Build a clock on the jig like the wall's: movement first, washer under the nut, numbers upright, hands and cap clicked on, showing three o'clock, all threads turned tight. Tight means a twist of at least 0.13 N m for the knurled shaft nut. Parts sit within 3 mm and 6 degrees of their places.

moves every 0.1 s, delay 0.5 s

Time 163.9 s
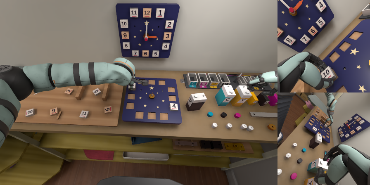C552 R608600322500600500411500545013t514522591i515557591m505537562e631536244 L492621351503600501494501400027t512482604i517443606m504442605e418565303 E503544

L499503499
hold
L499499499
hold
hold
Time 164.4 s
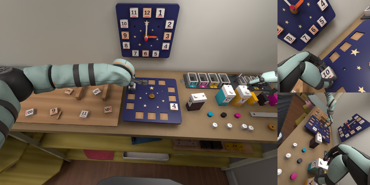C552 R608600322500600500411500545013t514522591i515557591m505537562e631536244 L492622350506600501497501400027t512482604i517443606m504442605e418566302 E503544

Lt501492499i500506499m500502500
Lt500499500i500501500m500501500
Lt500501500i500499500m500499500
Lt500502500i500498500m500498500
Lt500502500i500498500m500497500
Lt500502500i500497500m500497500
Lt500504500i500494500m500496500
Lt501502500
Lt501501500
Li500499499
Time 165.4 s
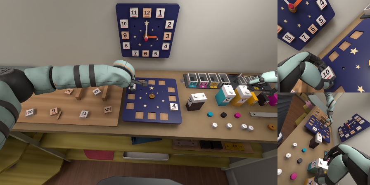C552 R608600322500600500411500545013t514522591i515557591m505537562e631536244 L492623350506600501497501400031t512484604i518441606m504440605e418567302 E503544

L499492499t500499500
L498481498500499500500
L491474491500497501500
L481473481500496501500
L471478472500494501500
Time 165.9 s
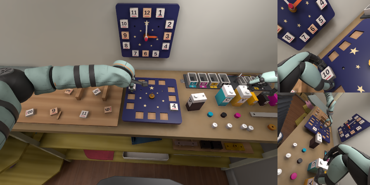C552 R608600322500600500411500545013t514522591i515557591m505537562e631536244 L492623350506600501497501400039t513487604i518435606m504436605e418567302 E503544

L465487466499493502500
L463496464499493502500
L463503465499494502500
L467511469498494502500
L474519475498494502500
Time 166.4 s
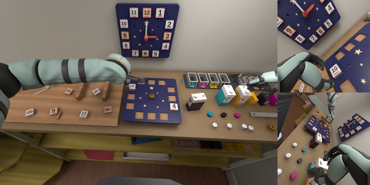C552 R608600322500600500411500545013t514522591i515557591m505537562e631536243 L486613345505600502502502400038t513486604i518435605m504436605e413561301 E503544

L483524483499495502500e493509494
L492524491
L497518497
hold
L499500499
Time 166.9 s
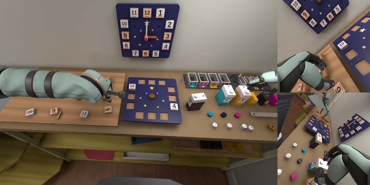C552 R608600322500600500411500545013t514522591i515557591m505537562e631536244 L468615328502600501514501401038t513486604i518435605m504436605e398558294 E503544

hold
L499499498500499500500
hold
hold
L499509500
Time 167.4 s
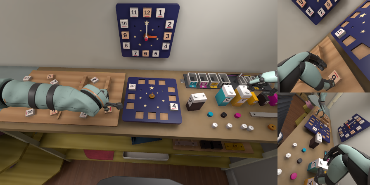C552 R608600322500600500411500545013t514522591i515557591m505537562e631536244 L465624324500600500517500401038t513486604i518435605m504436605e396562291 E503544

L499519499
L499519499
L499514499
L500507499
hold
L499499499
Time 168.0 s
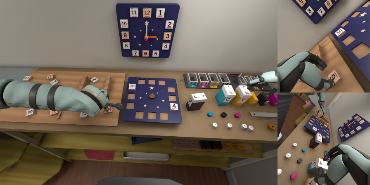C552 R608600322500600500411500545013t514522591i515557591m505537562e631536244 L465625324500600500518500402038t513486604i518435605m504436605e396564291 E503544

hold
Lt500497500i500502500m499503500
Lt500495500i500504500m499505500
Lt500495500m500505500
Lt500495500i500504500m500506500
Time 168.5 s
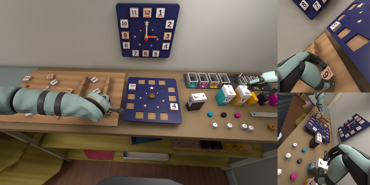C552 R608600322500600500411500545013t514522591i515557591m505537562e631536244 L465632324500600500518500402038t513486604i518435605m504436605e397568291 E503544

Lt500499500i500504500m500503500
Lt500501500m500500499
Lt500499499i500499500m500502499
Lt500493499i500501500m500503499
Lt501487497i500504499m500505499
Lt501484497i500508499m500506499
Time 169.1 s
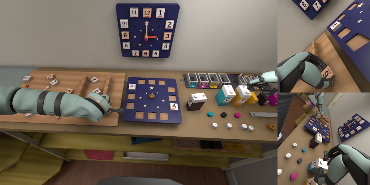C552 R608600322500600500411500545013t514522591i515557591m505537562e631536244 L465632324500600500518500402029t513482605i518440605m503441606e397568291 E503544

L499497499t501486497i500508498m500506498
L499486499m500507498
L500475499500502500500
L503473498500509500500
L505476497500515500500t500487497
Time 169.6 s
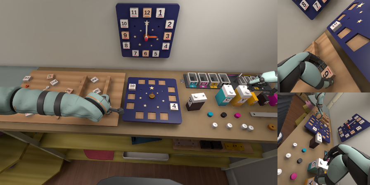C552 R608600322500600500411500545013t514522591i515557591m505537562e631536244 L465632324500600500518500402028t513481604i518440605m503441605e397568291 E503544

L509481497500518500500
L513486496500518500500
L516490495500519500500
L518493495500519500500e503495503
L518496494500519500500e505496504
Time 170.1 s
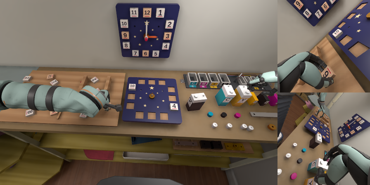C552 R608600322500600500411500545013t514522591i515557591m505537562e631536244 L466623324500600500509500400027t513480604i518441605m503442605e395563291 E503544

L518497494500519499500
L518498494500519499500
L518498494500519500500
L518498494500519500500
L518499494500518499500
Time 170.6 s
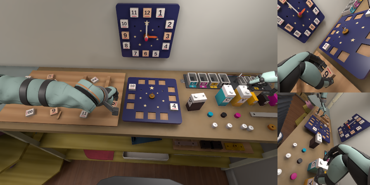C552 R608600322500600500411500545013t514522591i515557591m505537562e631536244 L474618322499600500473500404027t513480604i518441605m503442605e394559291 E503544

L517499494500518499500
L517498494500519500500
L518498495500519500500
L518499494500519499500
L518499494500519499500
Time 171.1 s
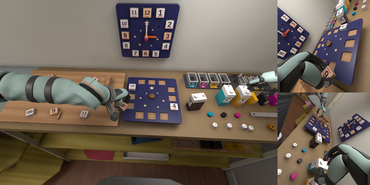C552 R608600322500600500411500545013t514522591i515557591m505537562e631536244 L485617319500600500441500420027t513480604i518441605m503442605e397559293 E503544

L518498494500519500500
L518498494500519500500
L518499494500519500500
L518499494500519500500
L518498495500519499500
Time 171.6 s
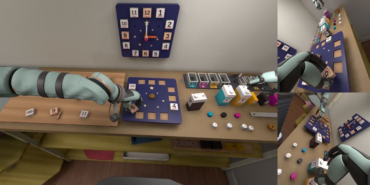C552 R608600322500600500411500545013t514522591i515557591m505537562e631536244 L495617316500600500416500446027t513480604i518441605m503442605e402559296 E503544

L517498494500519499500
L516499494500518500500
L513505495500514500500
L509509497500510500500
L504506498
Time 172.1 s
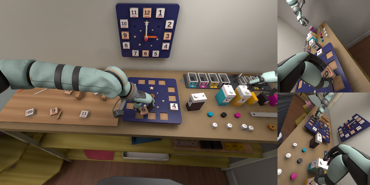C552 R608600322500600500411500545013t514522591i515557591m505537562e631536244 L506617314500600500402500479027t513480604i518441605m503442605e411557301 E503544

L500501498
hold
hold
L498501499501503498500
L498503500501506497500
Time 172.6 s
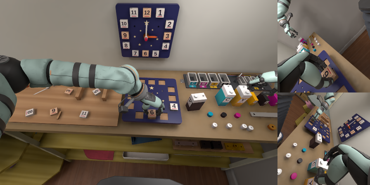C552 R608600322500600500411500545013t514522591i515557591m505537562e631536244 L513620312500600499400500506027t513480604i518441605m503442605e419559304 E503544

L498503500501505498500
L499502499
L499502499
L499503499t499487497m501507497
hold
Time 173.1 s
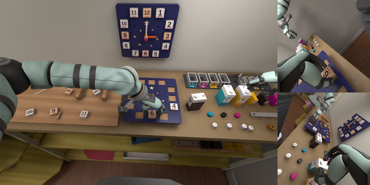C552 R608600322500600500411500545013t514522591i515557591m505537562e631536244 L513621312502600500400502509027t513480604i518441605m503442605e419560304 E503544

L499499499
L499498499
hold
hold
Lt500493499i500504499m500503499
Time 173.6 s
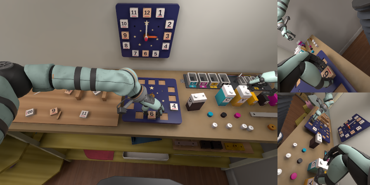C552 R608600322500600500411500545013t514522591i515557591m505537562e631536244 L513623312503600501401503512027t513481604i518441605m503442605e419563303 E503544

Lt500499500i499500500m500501500
Lt500501500i500499500m500499500
Lt500501500i500498500m500498500
Lt500502500i500498500m500498500
Lt500503500i500497500m500497500
Lt500504500m500497500
Lt500503500m500497500
Lt500501500i500499500
Li500499500
L498493499m500499500
L496482499i500499500
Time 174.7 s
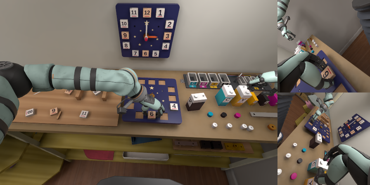C552 R608600322500600500411500545013t514522591i515557591m505537562e631536244 L513623312503600501401503512034t513484605i518438605m503438605e419563303 E503544

L486475500
L470475501
L458480502
L451487503499501501500
L448493503
L447496504e463492475
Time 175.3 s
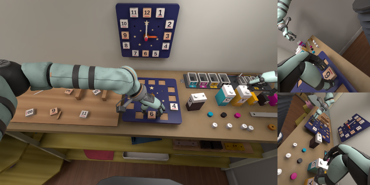C552 R608600322500600500411500545013t514522591i515557591m505537562e631536243 L512620312503600501401503512038t513486605i518436605m503436605e418561303 E503544

L447498504500501501500
L447499503
L447500503
L447501504
L448503504
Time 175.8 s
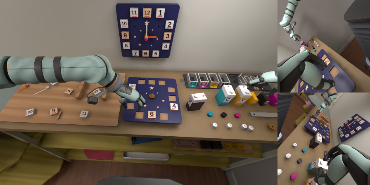C552 R608600322500600500411500545013t514522591i515557591m505537562e631536244 L491611314502600500401502512038t513486605i518436605m503435605e399554295 E503544

L449506503500501502500
L454511503
L462517503e492501487
L474521501e497504495
L487522500
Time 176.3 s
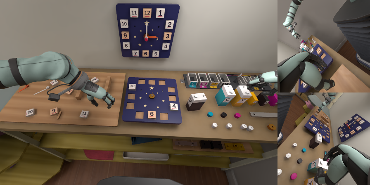C552 R608600322500600500411500545013t514522591i515557591m505537562e631536244 L462611316502600501401502513038t513486605i518436605m503435605e382551279 E503544

L496518499
L499507499500500501500
L500500499
hold
hold
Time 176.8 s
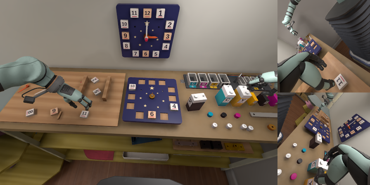C552 R608600322500600500411500545013t514522591i515557591m505537562e632536244 L440619318501600501401501514038t513486605i518436605m503435605e376551269 E503544

hold
hold
hold
hold
L500509499
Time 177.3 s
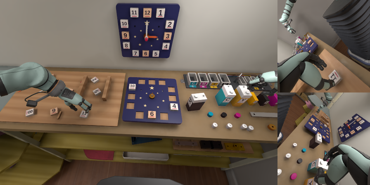C552 R608600322500600500411500545013t514522591i515557591m505537562e631536244 L439624318500600500401500514038t513486605i518436605m503435605e376553270 E503544

L500519499
L500520500
L500515499
L499507499
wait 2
Lt500497500i500502500m500503500
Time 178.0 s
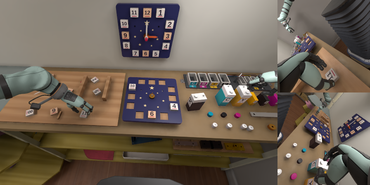C552 R608600322500600500411500545013t514522591i515557591m505537562e631536244 L439629318500600500401500514038t513486605i518436605m503435605e376556270 E503544

L500499499t500494500i500504500m500505500
Li500504500m500505500
Lt500495500i500504500m500505500
Lt500500499i500504500m500503500
Lt500499500i500499500m500501500
Lt500493498i500502499m500501499
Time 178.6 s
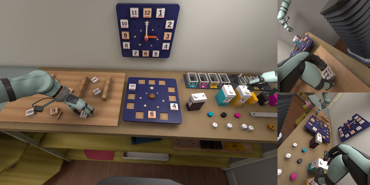C552 R608600322500600500411500545013t514522591i515557591m505537562e631536244 L439632318500600500401500514036t513485605i518436605m503437605e377558271 E503544

Lt501487498i500504499m500503499
L500497499t501485496i500508498m500504498
L501486499t501487497m500505498
L503475501i500509498m500506498
L512468508500499500500
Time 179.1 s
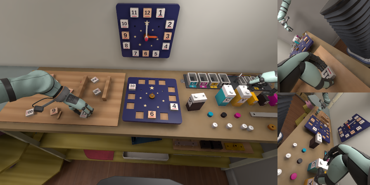C552 R608600322500600500411500545013t514522591i515557591m505537562e631536244 L439632318500600500401500514030t513483605i518440605m503441606e377558271 E503544

L523465515
L534472521500499500500
L541481525500498500500e525501533
L543489527e530503535
L544493528500499499500e534506534
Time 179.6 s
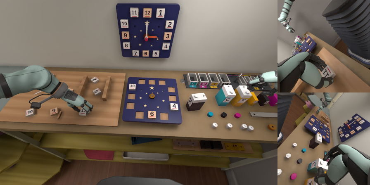C552 R608600322500600500411500545013t514522591i515557591m505537562e632536244 L440625319500600500401500514027t513479604i518440605m503440605e377556271 E503544

L544496528501498499500
L544498527
L544499527501498500500
L544500528
L544500528501498500500
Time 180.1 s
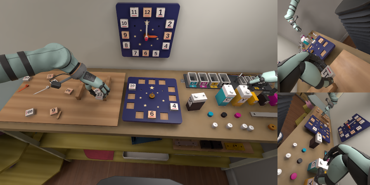C552 R608600322500600500411500545013t514522591i515557591m505537562e631536243 L461614332499600499401499511027t513480604i518440605m503440605e387554284 E503544

L543501527
L539502525501499499500
L533505521501499499500
L521511514
L511515507502499500500e523507500
